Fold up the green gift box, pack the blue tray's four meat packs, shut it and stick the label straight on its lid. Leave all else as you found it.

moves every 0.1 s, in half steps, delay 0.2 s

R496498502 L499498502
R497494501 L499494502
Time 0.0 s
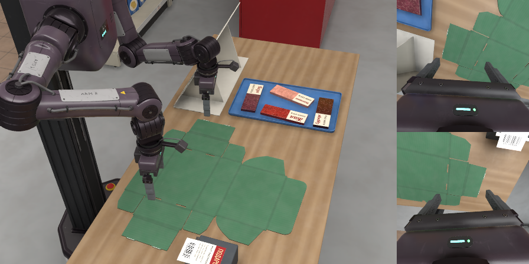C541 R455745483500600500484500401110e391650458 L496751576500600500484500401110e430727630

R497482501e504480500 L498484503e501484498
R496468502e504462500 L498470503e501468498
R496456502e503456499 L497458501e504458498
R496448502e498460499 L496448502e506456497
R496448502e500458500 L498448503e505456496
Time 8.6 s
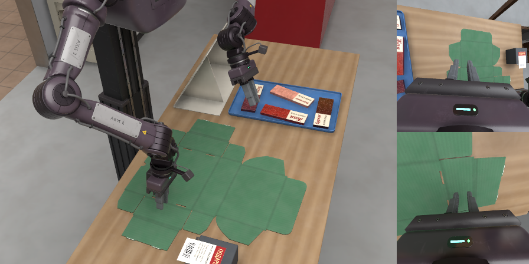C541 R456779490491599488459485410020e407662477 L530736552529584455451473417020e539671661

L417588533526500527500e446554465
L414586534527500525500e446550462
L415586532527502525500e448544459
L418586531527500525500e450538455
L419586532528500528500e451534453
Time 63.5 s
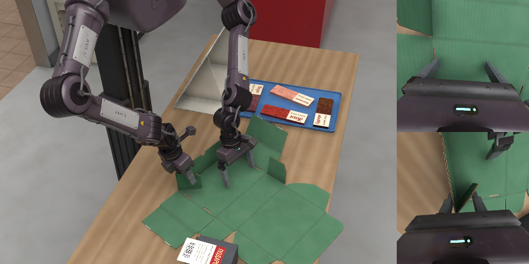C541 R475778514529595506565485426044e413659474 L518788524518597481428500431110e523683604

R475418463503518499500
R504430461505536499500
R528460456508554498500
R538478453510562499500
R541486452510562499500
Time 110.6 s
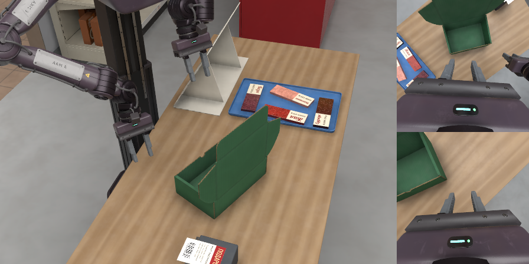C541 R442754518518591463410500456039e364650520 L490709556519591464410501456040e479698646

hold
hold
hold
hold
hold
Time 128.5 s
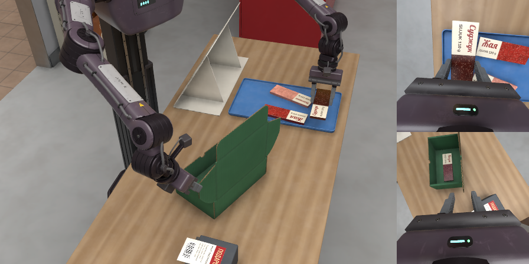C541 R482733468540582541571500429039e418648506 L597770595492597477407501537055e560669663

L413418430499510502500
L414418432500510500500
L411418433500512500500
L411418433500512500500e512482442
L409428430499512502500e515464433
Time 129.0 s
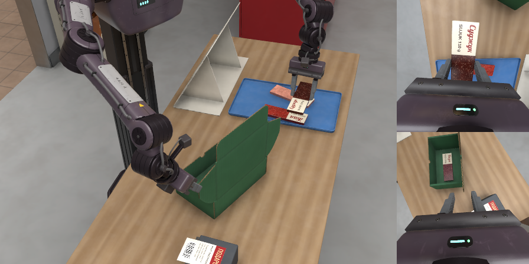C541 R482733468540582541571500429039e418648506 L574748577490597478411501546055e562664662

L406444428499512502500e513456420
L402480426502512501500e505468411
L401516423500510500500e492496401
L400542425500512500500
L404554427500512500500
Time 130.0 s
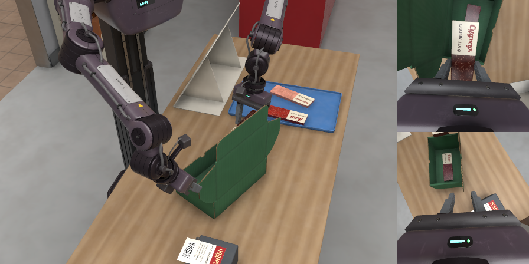C541 R481733468540582541571500429039e418647506 L522747535485597482423500564055e555665617

L429584448498508499500
L460604470
L488616493
L502590504499500502500
L506548506499500502514
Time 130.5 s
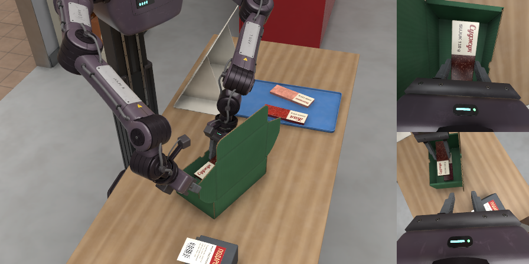C541 R481733467541582541571500429039e418647506 L501769519484597483429500570055e534675598

L504520505
L501506505498500499500
hold
hold
hold
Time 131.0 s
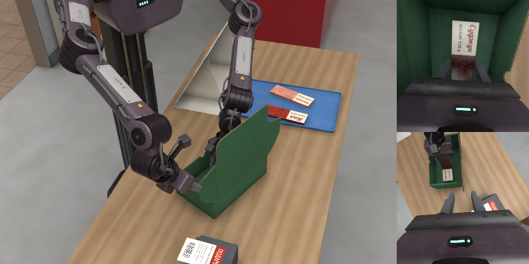C541 R481733468540582541571500429039e418647506 L501783519483597483429500570055e527681596

hold
hold
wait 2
L503498506
hold
hold
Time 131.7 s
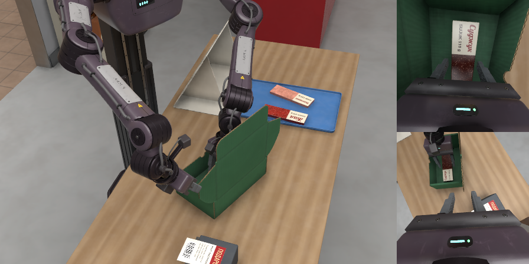C541 R481733468540582541571500429039e418648506 L501783519483597483429500570069e528681597

L501442505
L505390512500496500500
L528396539500484500500e575464543
L551436575500468500500e579480571
L570470600500458500500
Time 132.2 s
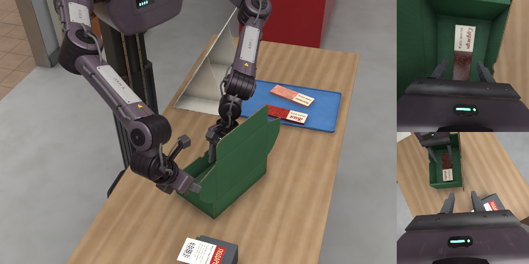C541 R481733468540582541571500429039e418647506 L503769521484597482427501568069e535677599

L575494610499454502500
L578506614501450503500
L578508614502450501500
L579508612500452500500
L579508612500452500500e525478613
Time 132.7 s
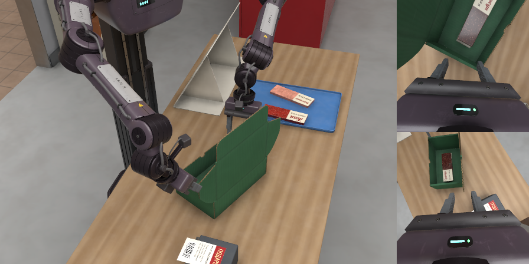C541 R481733468540582541571500429039e418647506 L523764549492597477405500532069e555675628

L579510612500450500500e516470606
L576512613500450500500
L576514613500452500500
L577518611500452500500
L577520611500452500500
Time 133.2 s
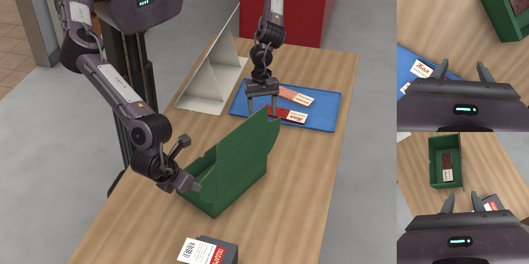C541 R481733468540582541571500429039e418647506 L545767579504597476401500485069e560669660

L577520611500452500500
L577520611500452500500
L576520613500452500500
L576518613498452499500
L571516605498454499500
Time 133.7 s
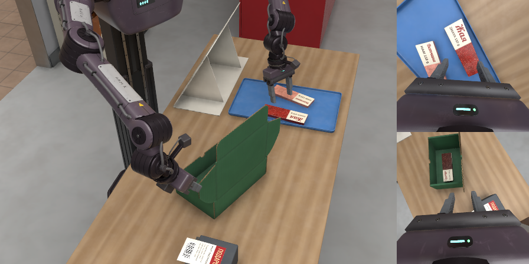C541 R481733468540582541571500429039e419648506 L566773610514597481418500443069e557659682

L541510565500472500500
L510502522
hold
L497498498
L498502499
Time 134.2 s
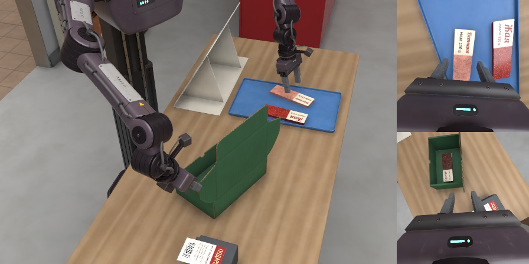C541 R482733468540582541571500429039e419648506 L579776627519597484436500423069e554652689

L500522509500498500500
L500542516500496500500
L500546512
L498538503
L497520501e506512485
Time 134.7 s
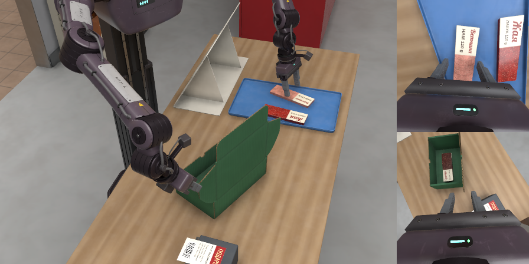C541 R481733468540582541571500429039e419648506 L579782629519597485437500422069e554655688

L497512501501500498460
L497514501503500499460
L497514501503500499460
hold
L499500502500500500460
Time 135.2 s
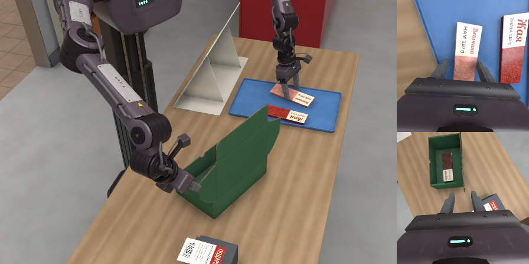C541 R481733468541582541571500429039e419648506 L579785629519597484437499422069e555657686

L498496503500500500490
L496496502501500498490
L497498501500500500490
hold
hold
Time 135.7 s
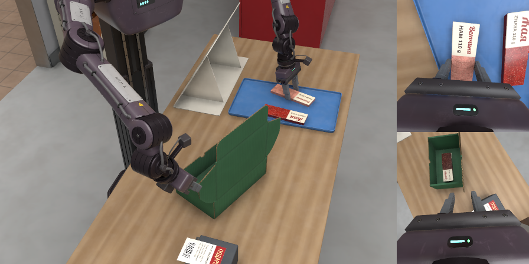C541 R481733468540582541571500429039e418648506 L579786629519597485437500422055e555658685

hold
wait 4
L496498500
hold
hold
hold
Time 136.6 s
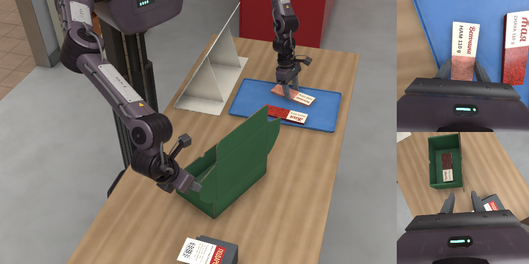C541 R481733468540582541571500429039e419648506 L579787629519597485437500422055e555658685

L492444491500504500500
L482394478500510500500
L472382461501518498500
L457392443501524498500
L448404429500530500500
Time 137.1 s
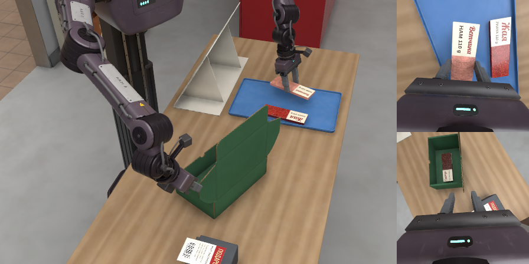C541 R482733468540582541571500429039e419648506 L577772626518597484433500425055e554652689

L443418419500536500500
L435444408500540500500
L430468398500544500500
L427486394500546500500
L424494395500546500500e529554406
